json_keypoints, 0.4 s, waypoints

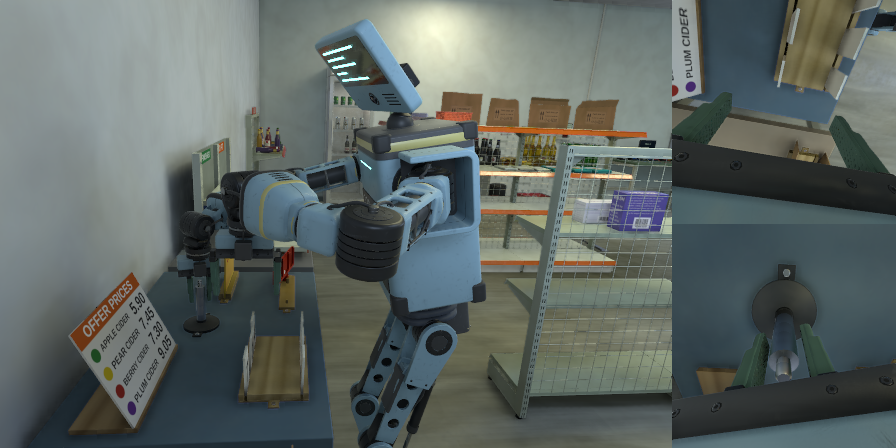R 562 -2 89, 1 -1 -100, -96 -28 0, 36. L 401 306 250, -1 0 -100, -100 2 1, 110. Base. Camera 313 1137 619, -11 -96 -26, -99 10 4
{"right": {"points": [561.2, -1.1, 209.1, 588.8, 5.9, 89.2, 534.9, -9.7, 89.0]}, "left": {"points": [401.6, 306.2, 370.3, 335.7, 306.9, 250.7, 465.6, 304.9, 249.8]}, "base": [0.0, 0.0, 0.000]}

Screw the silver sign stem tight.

{"right": {"points": [561.1, -1.0, 208.4, 577.1, 21.8, 88.4, 546.7, -25.4, 88.5]}, "left": {"points": [401.7, 306.3, 370.5, 335.8, 306.7, 251.0, 465.8, 304.8, 250.0]}, "base": [0.2, 0.2, 0.000]}
